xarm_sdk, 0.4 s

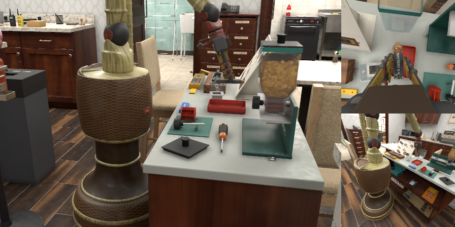R 635 -7 899, 34 8 -94, 44 -89 8, 31. Base. Camera 1109 -1416 1241, -45 83 -33, 88 48 0
arm.set_servo_cartesian([634.8, -7.4, 899.3, 175.0, -19.7, 27.8])
arm.set_gripper_position(200)
base.move(0.0, 0.0, 0.0)

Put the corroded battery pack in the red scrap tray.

arm.set_servo_cartesian([655.2, -45.7, 868.3, 180.1, -20.3, 17.3])
arm.set_gripper_position(0)
